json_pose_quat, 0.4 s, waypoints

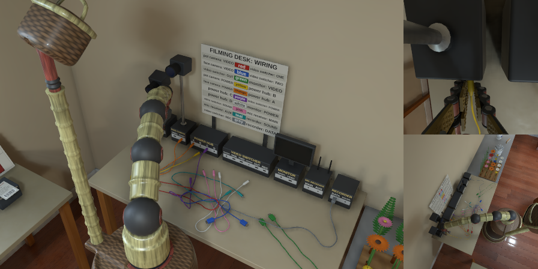R 732 477 915, -1 21 -98, 1 -98 -21, 11. Base. Camera -595 -626 2271, 66 41 -63, 52 -85 -1
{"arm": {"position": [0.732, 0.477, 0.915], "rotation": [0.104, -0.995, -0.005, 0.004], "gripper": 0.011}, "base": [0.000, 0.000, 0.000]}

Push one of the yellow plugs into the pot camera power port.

{"arm": {"position": [0.746, 0.478, 0.915], "rotation": [0.106, -0.994, -0.005, 0.002], "gripper": 0.000}}
